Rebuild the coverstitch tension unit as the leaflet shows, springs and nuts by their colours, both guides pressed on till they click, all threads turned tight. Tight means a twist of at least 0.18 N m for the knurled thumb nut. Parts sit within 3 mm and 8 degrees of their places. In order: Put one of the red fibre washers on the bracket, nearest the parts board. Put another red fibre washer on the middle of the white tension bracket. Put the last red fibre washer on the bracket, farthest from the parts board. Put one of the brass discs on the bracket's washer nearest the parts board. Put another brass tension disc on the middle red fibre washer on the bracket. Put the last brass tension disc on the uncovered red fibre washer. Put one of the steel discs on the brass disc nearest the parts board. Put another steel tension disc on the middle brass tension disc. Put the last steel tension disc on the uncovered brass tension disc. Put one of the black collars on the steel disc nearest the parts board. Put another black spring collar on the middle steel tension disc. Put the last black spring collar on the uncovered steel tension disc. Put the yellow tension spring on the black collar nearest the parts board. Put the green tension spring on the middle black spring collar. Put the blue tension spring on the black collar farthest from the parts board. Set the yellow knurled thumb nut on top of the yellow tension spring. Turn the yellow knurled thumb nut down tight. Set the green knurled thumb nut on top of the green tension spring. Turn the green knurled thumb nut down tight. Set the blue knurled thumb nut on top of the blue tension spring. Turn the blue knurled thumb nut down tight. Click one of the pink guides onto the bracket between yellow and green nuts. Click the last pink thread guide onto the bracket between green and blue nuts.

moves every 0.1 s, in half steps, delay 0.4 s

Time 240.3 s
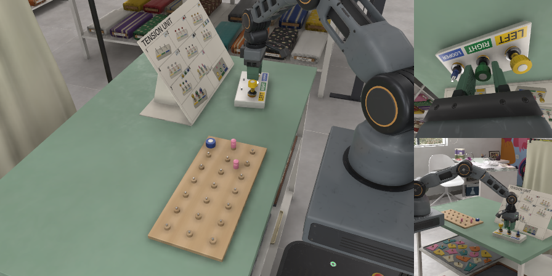C539 R530659527500600500478500403035e558566459

R500500500498396501500
R500500500498394501500
R500500500500394500500
R500500500500394500500
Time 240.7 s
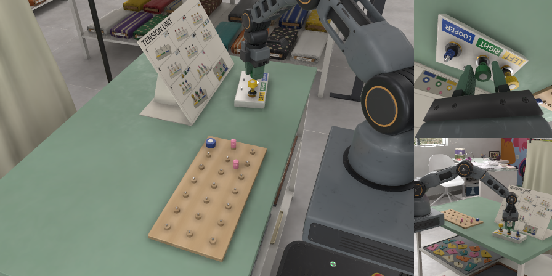C539 R530659527500600500551500414035e558566459

R500498500500394500500
R500500500500396500500
R500500500500396500500
R500500500497394499500
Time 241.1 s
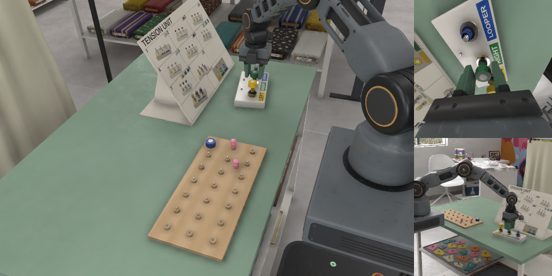C539 R530659527500600500596500473035e558566459

R500500500497394499500
R500500500500394500500
R500500500500418500500
R500498500500458500500
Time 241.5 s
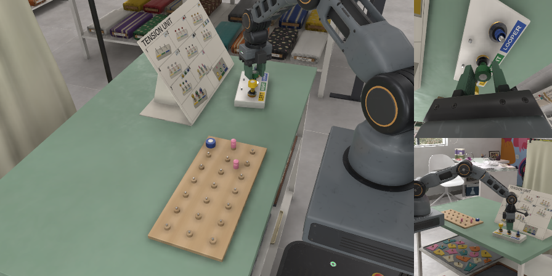C539 R530659527500600500589500546035e558566459

R500500500
hold
hold
R500500500500500500484
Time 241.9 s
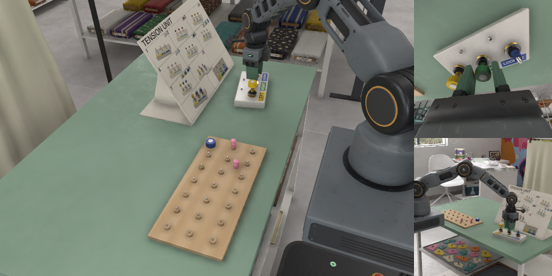C539 R530659527500600500537500593035e558566459

hold
hold
hold
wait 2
R500500500500522500500
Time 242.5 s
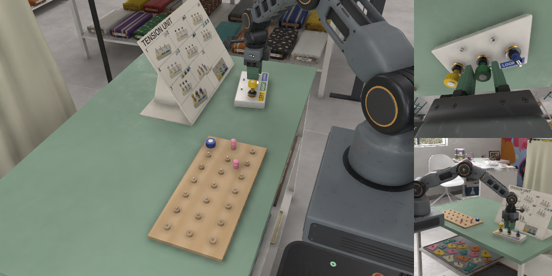C539 R530659527500600500532500595035e558566459

R500500500500558500500
R500500500500584500500
R500500500502594499500
R500500500502596499500
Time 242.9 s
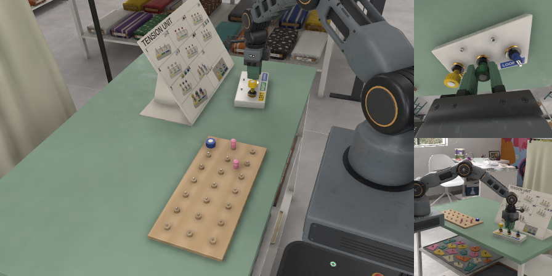C539 R530659527500600500532500595026e558566459

R500500500502596499500
R500500500502588499500
R500500500502574499500
R500500500502564499500
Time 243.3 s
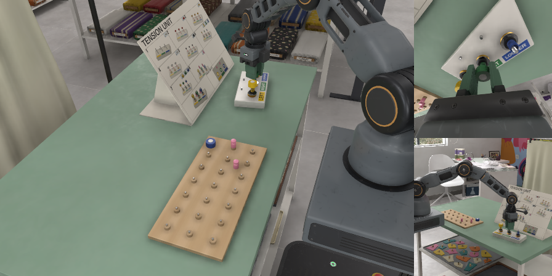C539 R530659527500600500575500566025e558566460

R500500500502560499500
R500500500502558499500
R500500500500558500500
R500500500499560498500
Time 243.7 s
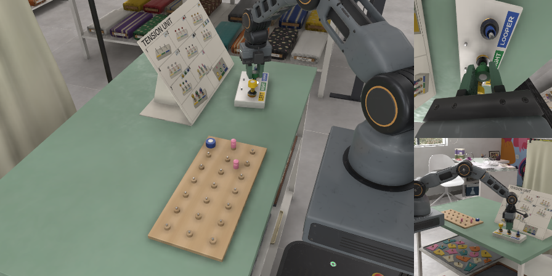C539 R530659527500600500599500516025e558566460

R500500500499560498500
R500500500502548499500
hold
R500500500500508500500
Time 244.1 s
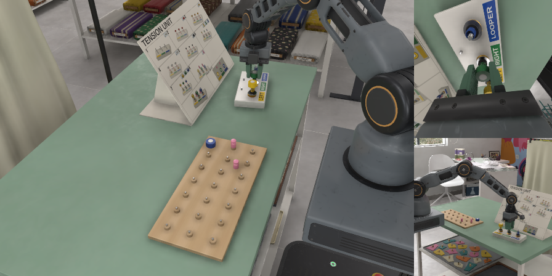C539 R530659527499600500595501469025e558566459

hold
hold
R500500500500502500511
hold
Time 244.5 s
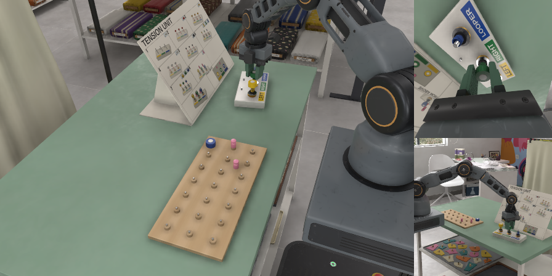C539 R530659527500600500581500442025e558566459

hold
hold
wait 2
R499484498500496500500
R499456498500486500500
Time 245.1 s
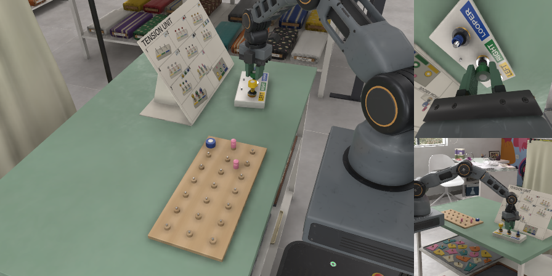C539 R530659527500600500581500441030e558566459

R489444479500468500500
R473456446500450500500
R457474419500438500500
R451486408500434500500
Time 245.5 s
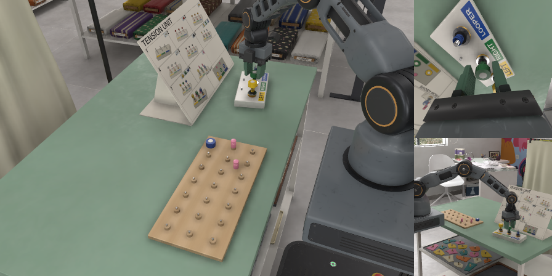C539 R530657527500600500582500442036e558565459

R451494408500432500500
R451498408498432501500
R451500408497434499500
R451502408500434500500
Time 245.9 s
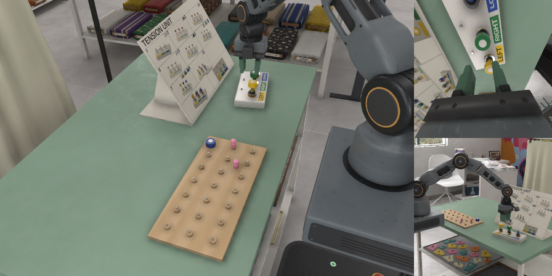C539 R524649515500600501597501476036e556555452

R451506408500434500500
R453508407498434501500
R452512410498432501500
R452516410498434501500
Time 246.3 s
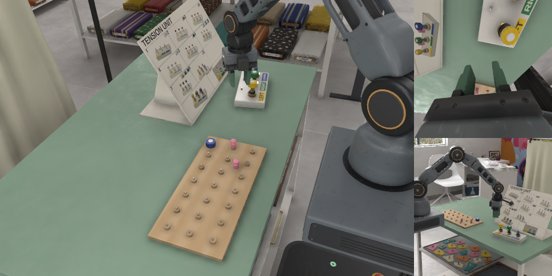C539 R514649495500600501597500524036e552546442

R452520410498434501500
R453524412498434501500
R458534416500434500500
R463544427500438500500
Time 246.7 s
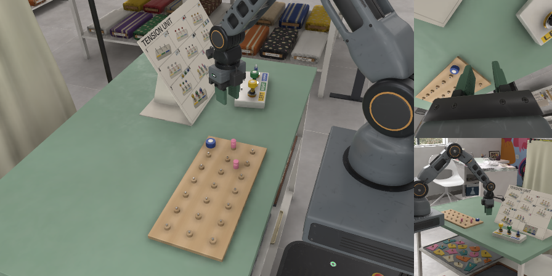C539 R504651476499600501574500567036e547542433

R472548445498454501500
R484546472498478501500
R493532490
R499516498
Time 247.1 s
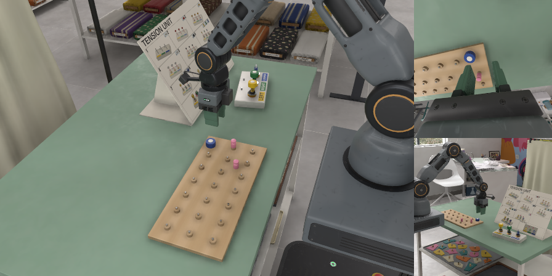C539 R494657458499600500535500594036e541542426

hold
hold
hold
R500508500
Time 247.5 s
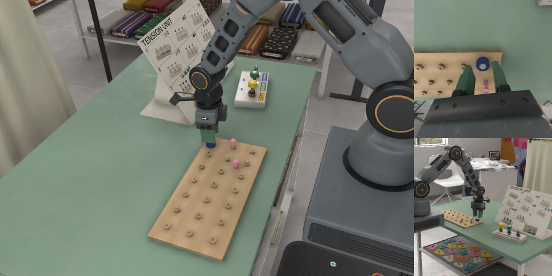C539 R491665453499600500520501598036e535547425

R500518500
R500526500
R500524500
R502520499
R500514500
